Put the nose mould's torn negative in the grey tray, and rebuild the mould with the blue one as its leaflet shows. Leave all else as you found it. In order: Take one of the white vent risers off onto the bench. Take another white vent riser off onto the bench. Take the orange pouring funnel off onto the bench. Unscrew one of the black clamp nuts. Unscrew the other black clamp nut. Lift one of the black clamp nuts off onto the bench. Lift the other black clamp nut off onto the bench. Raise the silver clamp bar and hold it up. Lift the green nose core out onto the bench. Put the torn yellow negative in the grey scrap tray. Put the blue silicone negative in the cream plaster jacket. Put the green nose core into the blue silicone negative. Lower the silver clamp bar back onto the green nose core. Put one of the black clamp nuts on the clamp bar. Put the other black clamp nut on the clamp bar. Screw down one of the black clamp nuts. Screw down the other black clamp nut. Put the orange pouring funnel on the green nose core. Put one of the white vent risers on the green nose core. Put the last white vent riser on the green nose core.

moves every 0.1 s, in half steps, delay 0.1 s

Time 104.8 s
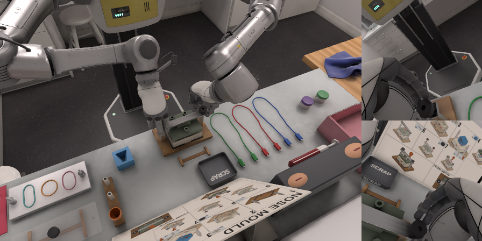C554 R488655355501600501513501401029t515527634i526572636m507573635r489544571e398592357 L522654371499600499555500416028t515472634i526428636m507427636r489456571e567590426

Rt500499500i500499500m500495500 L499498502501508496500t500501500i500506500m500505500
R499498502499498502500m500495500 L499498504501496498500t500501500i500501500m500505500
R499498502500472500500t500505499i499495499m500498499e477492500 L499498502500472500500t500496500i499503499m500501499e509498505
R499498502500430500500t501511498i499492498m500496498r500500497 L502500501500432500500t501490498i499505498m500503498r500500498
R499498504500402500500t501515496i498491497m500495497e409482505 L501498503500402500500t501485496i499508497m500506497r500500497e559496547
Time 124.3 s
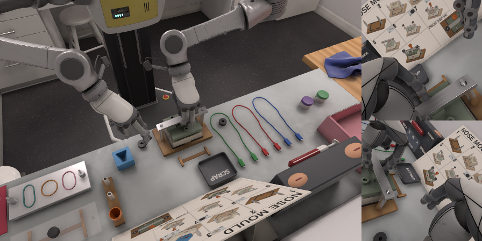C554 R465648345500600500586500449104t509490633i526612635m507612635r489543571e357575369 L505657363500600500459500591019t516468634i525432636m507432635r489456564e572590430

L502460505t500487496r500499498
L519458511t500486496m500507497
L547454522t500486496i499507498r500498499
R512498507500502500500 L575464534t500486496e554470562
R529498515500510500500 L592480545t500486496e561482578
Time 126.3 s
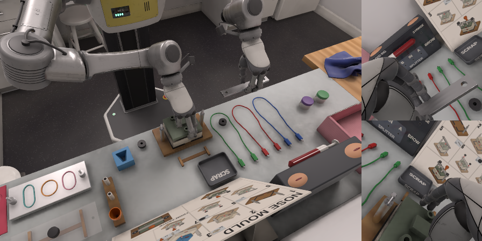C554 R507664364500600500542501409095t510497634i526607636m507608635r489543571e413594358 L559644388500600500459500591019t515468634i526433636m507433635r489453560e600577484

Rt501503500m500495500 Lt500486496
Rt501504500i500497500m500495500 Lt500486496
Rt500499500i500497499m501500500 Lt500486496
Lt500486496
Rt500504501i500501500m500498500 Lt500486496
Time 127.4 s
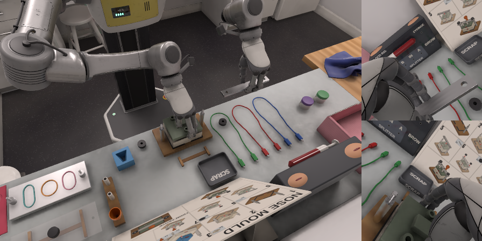C554 R507665364500600500542500409086t511501634i525604636m507603635r489543568e413594358 L559644388500600500459500591019t515468634i526433636m507433635r489453560e600577484

Rt499514501r500500497 Lt500486496
R496498499t499514501r500501497 L496496501t500486496
Rt499514500r500501497 L494496498t500486496
Rt499514500 Lt500486496
Rt499514500r500501498 Lt500486496
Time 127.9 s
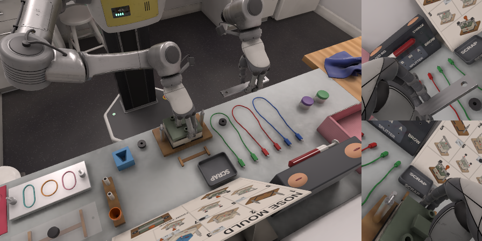C554 R507665364500600500542500409086t510501634i525603636m507602636r489544563e413594358 L559644387500600500459500591019t515468634i526433636m507433635r489453560e600577483

Rt499514501 Lt500486496
Rt499515501r500501499 Lt500486496
Rt499515501r500502499 Lt500486496
R496494500t499515500i500496500 Lt500486496
R496482500t499514500 Lt500486496
R497468501t498514500 Lt499486496
R497456501t498514501 Lt499486496
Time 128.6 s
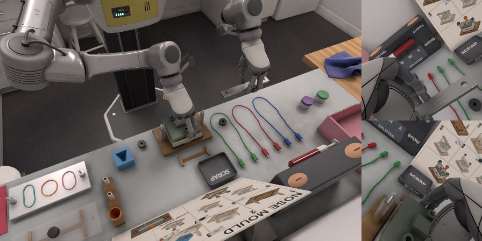C554 R506664364500600500542500409086t510501634i526603636m507603636r489547560e413594358 L559644387500600500459500591019t515468634i526433636m507433635r489453560e600577483

R497448501t498514501 Lt499486496i499506498
R497434497t498514501 Lt499486496m499506497
R492422486t498514500e487448502 Lt499486496
R481428463t498514500e468446501 Lt499486496
R471442438t498514500i500495501 Lt499486496
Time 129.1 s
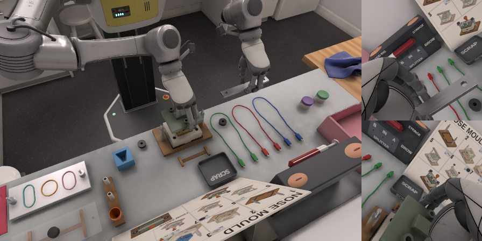C554 R506649362500600500542500409086t510501634i526603636m507603636r489547560e410584358 L559644387500600500459500591019t515468634i526433636m507433635r489453560e600578483

R465468417t498514500 Lt499486496
R462490407t498514500 Lt499486496
R460504406t497514501 L497496501t499486496
R460508406t497514501e458510499 Lt499486496
R461514409t497514501e466510500 Lt499486496
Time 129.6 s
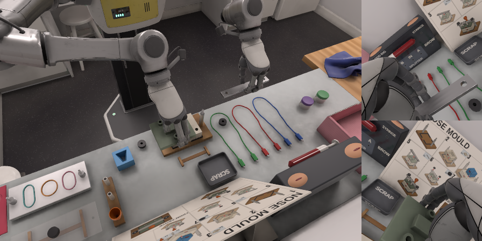C554 R499642343500600501542501409086t511501634i526603636m507603636r489547560e397580358 L559644387500600500459500591019t515468634i526433636m507433635r489453560e600578483

R461526413498502499500t497514500e475520499 Lt499486496m500506498
R469552433t497514500e488536498 Lt499486496
R479576452t497514500e497550497 Lt499486496
R486592474t497514500m500492500e501562496 Lt499486496
R492590486t497514500e510564497 Lt499487496
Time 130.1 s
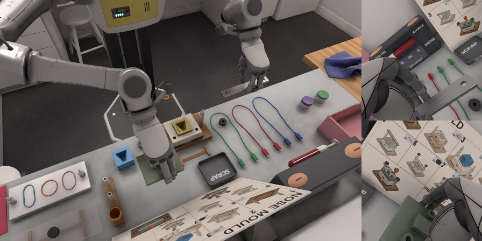C554 R490654320499600501541501409086t511501634i526603636m507603636r489547560e391586357 L559644387500600500459500591019t515468634i526433636m507432636r489453560e600578483

R496574499t497514500e511554500 Lt499487496
R497556503t497514500e511540500 Lt499487496
R499538504t497514500 Lt499487496
R499526504t497510501i500496501m500494500 Lt499487496
R499510502t499503500i500499500m500498500 Lt499487496
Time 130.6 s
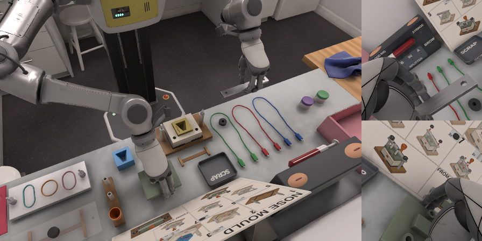C554 R489673318500600500541501409086t511501634i526603636m507603636r489547560e392598357 L558644387500600500459500591019t516468634i526433636m507432636r489453560e600578483

R497504503500498500500t500499500i500501500m500501500 Lt498487496m499507497
R497496501 Lt498487496
Ri500501500m500501500 Lt498487496
Rt500499500i500501500m500501500 Lt498487496
Rt500497500i500503500m500503500 Lt498487496m500506498
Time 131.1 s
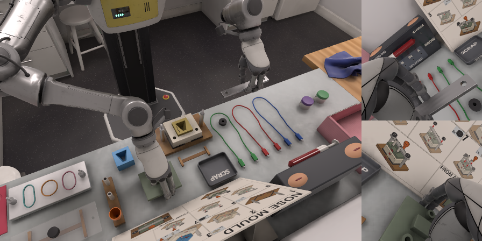C554 R489674318500600500542500409089t510499634i526605636m507604636r489547560e392599357 L559644387500600500459500591019t516468634i526433636m506433635r489453560e600578483

Rt499492499i500506499m500507500r500499503 Lt498487496i500507498
Rt499491499m500507500r500497506 Lt498487496
Rt499494499i500504499r500497507 Lt498487496
Rr500498507 Lt498487496i499506498m500507497
R499496502m499501500r500499505 Lt498487496
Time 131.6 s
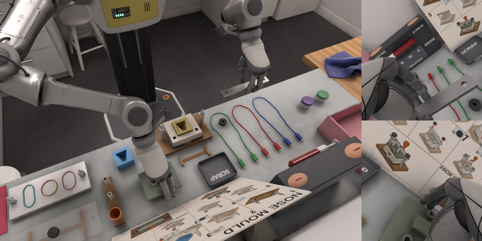C554 R489674318500600500542500409104t509490633i526611635m508612636r489544565e392599357 L559644387500600500459500591019t516468634i527433636m506432636r489453560e600578483

R499480502 Lt498487496
R499460504t501505501i499496501m499499500r500500502 Lt498487496
R498434506t501508501i499492501m500495500 Lt498486496
R502416513t502511501i500489501m500492500e498450499 Lt498486496
R510410531t502511500i500489500m500490500e506442500 Lt498486496
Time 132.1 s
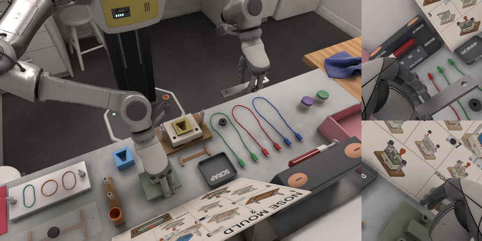C554 R489669318500600500542500409102t509493633i526610635m506612636r489543571e391595357 L559644387500600500459500591019t516468634i527433635m507432635r489453560e600578483

R517420553500500500500t502510500i500490500m500489500e508450501 Lt498487496
R526444575t501504500i500497500m500489500 Lt498487496
R532466588t501503500i500497500m500496500 Lt498487496
R533484597i500498500m500496500 Lt498486496
R534492600t500505500i500499500m500500499 Lt498486496
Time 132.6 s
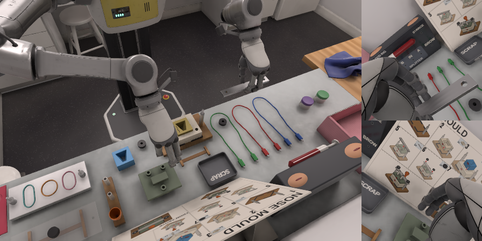C554 R494649333500600500542500409073t511506634i526596636m507596636r489543571e394584357 L559644387500600500459500591019t516468634i527433635m507432635r489453560e600578483

R534496600t500501500m500499500e553496500 Lt498486496
R533502597t500501500m500499500 Lt498487496
R529530583t500499500i500499500 Lt498487496
R522558563502502501500t500499500 Lt498487496
R510572538 Lt498486496
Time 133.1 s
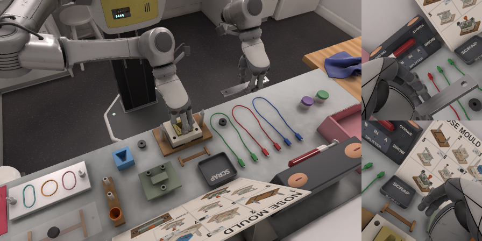C554 R503651358500600500542499409069t512509634i525595636m506594636r489543571e406585357 L559644387500600500459500591019t516468634i527433635m507432635r489453560e600578483

R502566518500500500500t500502500m500498500e516544502 Lt498486496e501502496
R498552506t501505500i500497500m500495500 Lt498487496
R497536503 Lt498487496
R497520503t501505500i500497500m500495500 Lt498487496
Rt501504500i500497500m500495500 Lt498486496
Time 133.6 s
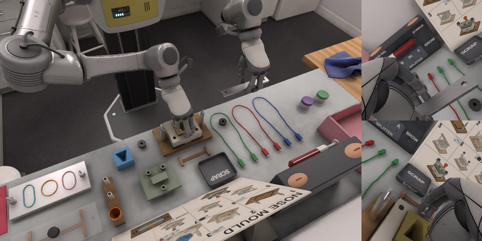C554 R505666363500600500541500409062t512512634i525592636m506590636r489543571e411596358 L559644387500600500459500591019t516468634i527433635m507432635r489453560e600578483

Rt501504500i500496500m500495500 Lt498486496
Rt501504500m500495500 Lt498487496
R497500501t500499500i500496500m501500500 Lt498487496
Ri500496500 Lt498487496
Ri500495500 Lt498486496
Lt498486496
R497500501i500494500 Lt498487496
Rt500504500i500498500m499498500 Lt498487496
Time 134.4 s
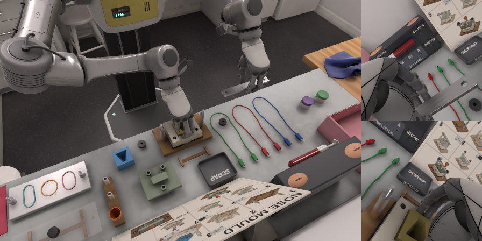C554 R505667363500600500541500409056t513514634i526585636m507587635r489543571e411597358 L559644387500600500459500591019t516468634i527433635m507432635r489453560e600578483

Rt501510499i500496499m499495499r500500498 L499496502t499487496
Rt501515498i499493498m499493498r500500497 L508496507t499486496
R497496501t501514498r500500497 L519496511t499486496
R497484501500498500500t501514498i499491499m500492499r500500497 L523496513t499487496
R497468501t500514498r500500497 L521496512t499487496
R497458501t500514498r500500497 L512496509t499487496
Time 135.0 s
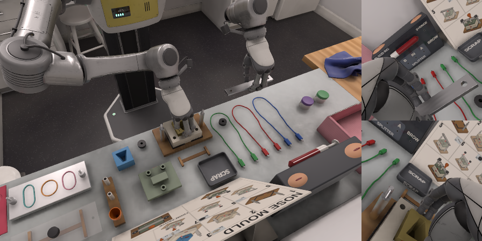C554 R505666363500600500542500409051t513517634i525584635m506585635r489543568e411596358 L562644389500600500459500591019t516468634i527433635m507432635r489453560e601578487

R497454501t500514498r500500497 Lt499487496
R503452492t500515498r500501497e502466501 Lt499487496
R514454480t500515498r500501497e508464501 Lt499487496e499496496
R533468457t500515498r500501497e522478504 Lt499487496
R551484438t500515498r500501498e533494504 Lt499487496
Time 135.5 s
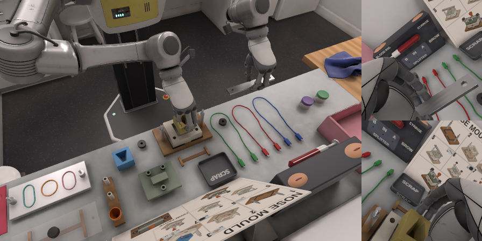C554 R508654360500600500542500409051t513517634i525584635m507584635r489544562e411588358 L564644390500600500459500591019t516468633i527433635m507432635r489453560e601577489

R559498426t500515498e546508508 Lt499487496
R562500423t500515498i500493499r500502499e548508509 Lt499487496
R562504425t500515498e553514511 Lt499487496
R560504424499502497500t500515498e557518512 Lt499487496
R553522432t500515498e561530514 Lt499487496
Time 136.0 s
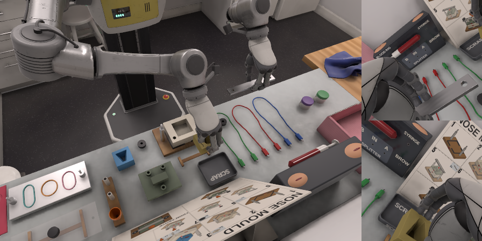C554 R524654340499600501542501409051t513517634i526584635m507584635r489547560e423588360 L564643390500600500459500591019t516468633i527433635m507432635r489453560e601577489

R545538442t499515498e558538517 Lt499487496
R528540464t499515498 Lt499487496
R510534484t499515498 Lt499487496
R499520497t499515498 Lt499487496
R497506501t499515498 Lt499487496
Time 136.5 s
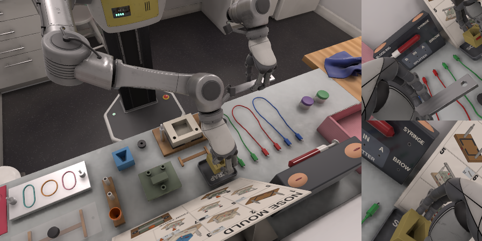C554 R533663329499600501541501409051t513517634i526584635m507584635r489547560e433595363 L564644390500600500459500591019t516468633i527433635m507432635r489453560e601577489

Rt499515498 Lt499487496
Rt499515498 Lt499487496
R497500501t499515498 Lt499487496
R496508500t499515498 Lt499487496i498507498
R496518500t499515498 Lt499487496
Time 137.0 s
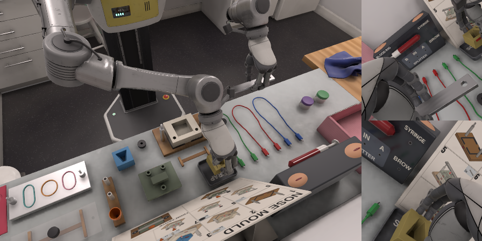C554 R533664329500600500541500409051t513517634i526584635m507584635r489547560e434596363 L564644390500600500459500591019t516468633i527433635m507432635r489453560e601577489

R496522500t499515498 Lt499487496
R497524503t499515498 Lt499487496
R497522503t499515498 Lt499487496
R497520501t499511499i499495500m500495499 Lt499487496
R497510501t500504500i500498500m500498500 Lt499487496
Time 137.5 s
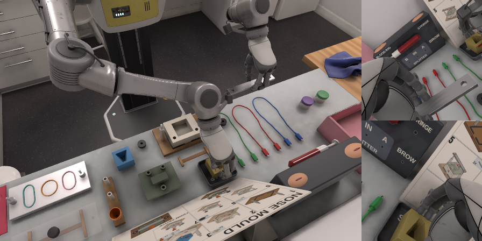C554 R533671329500600500541500409051t513517634i526584635m507584635r489547560e434601363 L564644390500600500459500591019t516468633i526433635m507433635r489453560e601577489

R497500503498498499500t500499500i500501500m500501500 Lt499487497
Lt499487497
Ri500501500m500501500 Lt499487496
Rt500499500i500501500m500501500 Lt499486496
R497498501t500497500i500503500m500503500 Lt499486496
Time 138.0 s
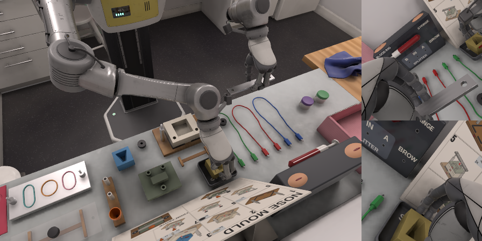C554 R533672329500600500542500409055t513515634i526585635m507586636r489547560e434602364 L564644390500600500459500591019t515468634i526433635m507433635r489453560e601577489

Rt499494500i500506500m500507500r500499503 Lt499487496
Ri500506500r500499505 Lt499487496
Rr500499506 Lt499487496
Rt500501500i500501500m500500499r500499506 Lt499487496
R497486501t500498500i500503500m500502500r500499505 Lt499487496
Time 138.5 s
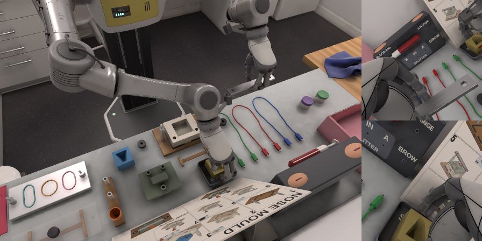C554 R533672329500600500542500409067t512509634i526592635m507593636r489546566e434602364 L564644390500600500459500591019t516468634i526433635m507433635r489453560e601577489

R496468501r500498504e501480498 Lt499487496
R478450503e484464490 Lt499487496
R451442506r500499502 Lt498487496
R422452510 Lt498487496
R400474510502498501500 Lt498487496
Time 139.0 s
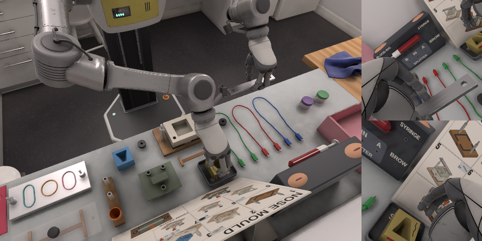C554 R527662330500600499542499409071t512507634i526595635m507594636r489543571e428595361 L564644390500600500459500591019t516468633i526433635m507433635r489453560e601577489

R392492509e402488481 Lt498487496
R391498511e403488486 Lt498487496
R391500513e399488491 Lt498487496
R390500511502498501500e398490499 Lt498487496
R390500511e398492505 Lt498487496
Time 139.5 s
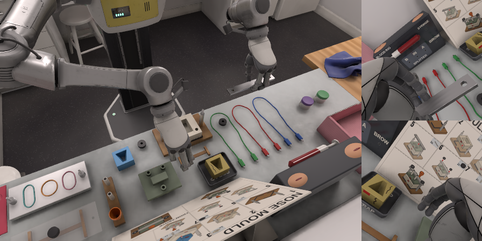C554 R499660333501600499543499410071t511507634i526595635m507594636r489543572e402591357 L564644390500600500459500591019t516468633i526433635m507433635r489453560e601577489

R390500511e400492510 Lt498487496
R391500511e405490516 Lt498487496i499506498
R391498511501498503500 Lt498487496
R393506514 Lt498487496
R398508512502498501500 Lt498487496
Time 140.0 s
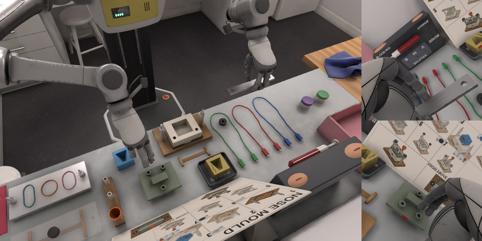C554 R471660335500600499544499410071t511507634i526595635m507594636r489543572e374588360 L564644390500600500459500591019t516468633i526433635m507433635r489453560e601577489

R418514508 Lt498487497
R447520506 Lt498487497
R475520504 Lt498487496
Lt498487496
Lt498487496
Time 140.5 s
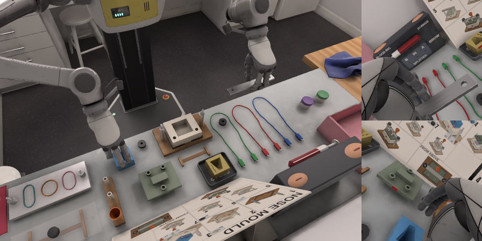C554 R456664337500600500545500411071t511507634i526595635m507594636r489543572e358589367 L564644390500600500459500591019t515468634i526433635m507433635r489453560e601577489

Lt498487496
Lt498487496
Lt498487496
Lt498487496
Lt498487496
R499498504 Lt498487496
Lt498487496
Lt498487496
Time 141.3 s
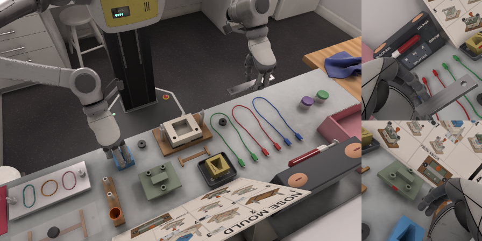C554 R456664337500600500545500411071t511507634i526595635m507594636r489543572e358589367 L564644390500600500459500591019t516468634i526433635m507433635r489453560e601577489

Lt498487496
R499502502 Lt498487496
R499518502e506508496 Lt498487496
R499532502t500502500i500498500m500498500e510518495 Lt498487496
R500536500t501505500i500495500m500495500e508526495 Lt498487496
R499534502e508526495 Lt498487496
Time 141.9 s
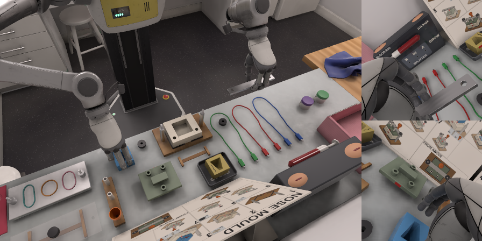C554 R456669337500600500545500411070t512508634i526594635m507594636r489543572e359591366 L564644390500600500459500591019t516468633i526433635m507433635r489453560e601577489

R499520504t501505500i500495500m500495500 Lt498487496
R499504502t501504500i500495500m500495500 Lt497487496
Rt501504500i500495500m500495500 Lt497487496
Rt501504500i500495500m500495500 Lt497487496
Rt501504500i500495500m500499500 Lt497487496
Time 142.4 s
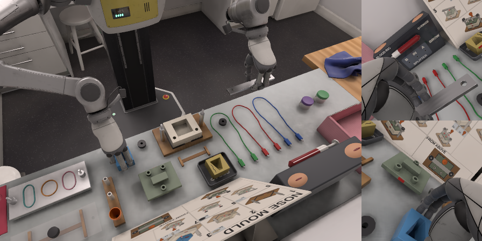C554 R456673337500600500545500411056t513514634i526587635m507586636r489543572e359594366 L564644390500600500459500591019t516468633i526433635m507433635r489453560e601577489

Rt500502500i499499500m500498499 Lt497487496
Rt500508500i499497500m500496499r500500498 Lt497487496
Rt501514498i499494499m500493498r500500497 Lt497487496
Rt501515498r500500497 Lt497487496
Rt501515498i500492499m500492498r500500497 Lt497487496
R497494501t501514498m499491498r500500497 Lt497487496
R497476501t500514498i499492499r500500497 Lt497487496
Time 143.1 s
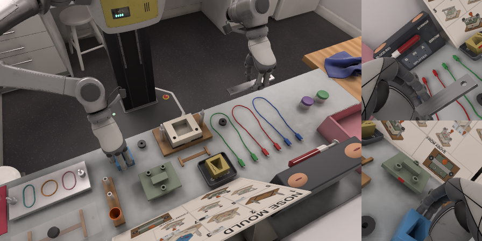C554 R456673337500600500545500411051t513517634i526584635m507584635r489543568e359594366 L564644390500600500459500591019t516468633i526433635m507433635r489453560e601577489

R499454502t500514498r500500497 Lt497487496
R502428505t500515498m500492499r500501497 Lt497487496
R508408507t500515498r500501497e504442501 Lt497487496
R524400515t500515498r500501497e518438496 Lt497487496
R542408524500502500500t500515498e540446489 Lt497487496
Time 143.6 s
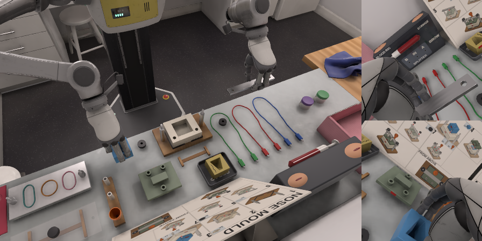C554 R457656338500600500545500411051t513517634i525584635m507584636r489544563e358586367 L564644390500600500459500591019t516468633i526433635m507433635r489453560e601577489

R565434537t500515498r500501498 Lt497487496
R583456546499502502500t500515498 Lt497487496
R592474551499502502500t500515498r499502499 Lt497487496
R593484553500502500500t500515498e606498473 Lt497487496
R593488553t500515498e608496480 Lt497487496
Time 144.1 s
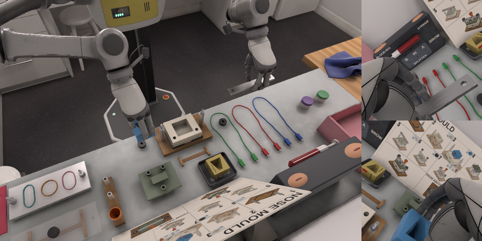C554 R475644347500600500543500410051t513517634i525584635m507584636r489546560e375578361 L564644390500600500459500591019t516468633i526433635m507433635r489453560e601577489

R593490553500502500500t500515498e610496485 Lt497487496
R591496553t500515498i500493499 Lt497487496
R585510548t499515498 Lt497487496
R562544535t499515498 Lt497487496
R537568522t499515498e552552498 Lt497487496
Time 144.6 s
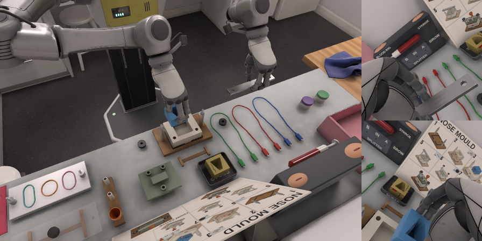C554 R502644361499600500542500409051t513517634i526584635m507584636r488547560e404578358 L564644390500600500459500591019t516468633i526433635m507433635r489453560e601577489

R514566509499502497500t499515498e530550500 Lt497487496
R501548504t499515498e513538500 Lt497487496
R495524502t499515498e499518497 L497496503t497487496
Rt499515497e500502500 Lt497487496
Rt499515497 Lt497487496
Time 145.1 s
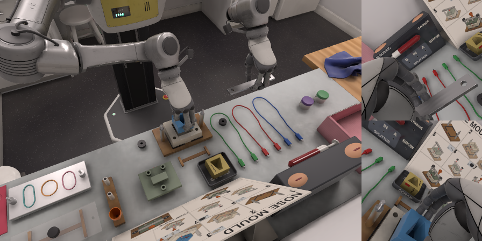C554 R505657363500600500541500409051t513517634i526584635m507584636r488547560e411588358 L564643390500600500459500591019t516468633i526433635m507433635r489453560e601577489

Rt499515498 Lt497487496
Rt499515498 Lt497487496
Rt499515498 Lt496487496
R496498500t499515498 Lt496487496
Rt499515498 Lt496487496
R496498500t499515498 Lt496487496
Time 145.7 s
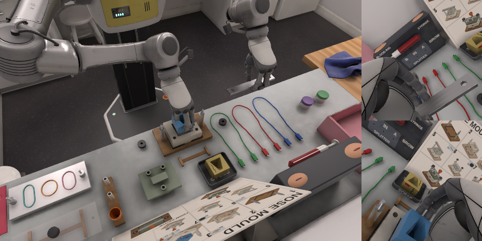C554 R505657363500600500541500409051t513517634i526584635m507584636r488547560e411588358 L564644390500600500459500591019t516468633i526433635m507433635r489453560e601577489

Rt499515498 Lt496487496
Rt499515498 Lt496487496
Rt499515498 Lt496487496
R497502503t499515498 Lt496487496
R499508504497500501500t499515498 Lt496487496
R499512504495500502500t499515498 Lt496487496
R499514502t499515498 Lt496487496
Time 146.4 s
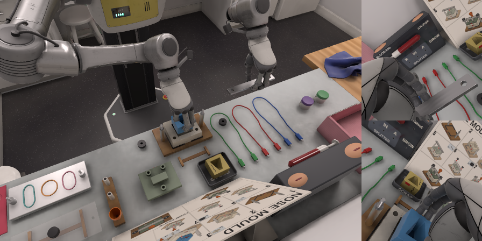C554 R505658363500600500541500409051t513517634i526584635m507584636r488547560e411589358 L564644390500600500459500591019t516468633i526433635m507433635r489453560e601577489

R497518501t499515498 Lt496487496
R496524501t499515498 Lt496487496
R496526501t499515498 Lt496487496
R497526503t499515498 Lt496487496
R497520503t498515498 Lt496487496
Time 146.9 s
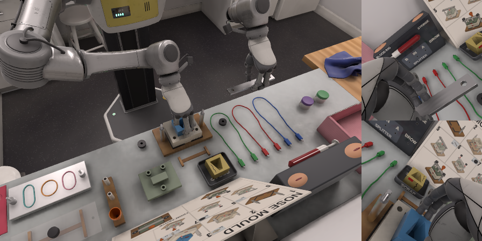C554 R505664363499600498541498409051t513517634i526584635m507584636r488547560e413593358 L564644390500600500459500591019t516468633i526433635m507433635r489453560e601577489

Rt498515498 Lt496487496
Rt498515498 Lt496487496
Rt498515498 Lt496487496
Rt498514498m500493498 Lt496487496
Rt499507499i500497500m500497499 Lt496487496
R497498501500498500500t500499500i500501500m499500500 Lt496487497
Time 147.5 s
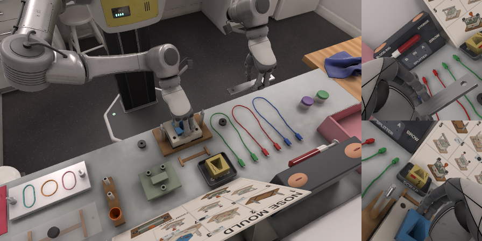C554 R505667363499600498541498409051t513517634i526584635m507584636r488547560e413595358 L564644390500600500459500591019t516468633i526433635m507433635r489453560e601577489

Rm500501500 Lt496487497
Rt500499500 Lt496487496
Rt500499500i500501500m500501500 Lt496487496
Rt500499500i500501500m500501500 Lt496487496
Rt499495500i500505500m500506500r500499501 Lt496487496
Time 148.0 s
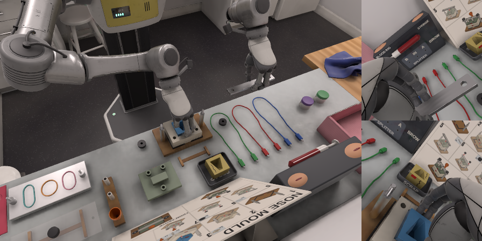C554 R505667363499600498542499409055t513515634i526586635m507586636r488547560e413595358 L564644390500600500459500591019t515468634i526433635m507433635r489453560e601577489

Rt499491500i500508500m500509500r500498505 Lt496487496
R497488501t498488500i500510500m500510500r501497507 Lt496487496
R497470501t498490500i500511500m500510500r501498507 Lt496487496
R497444497t498490500i499511500m500510500r500499506e492462497 Lt496487496
R495424492t499491500i499511500m500511500r500500504e486444497 Lt496487496
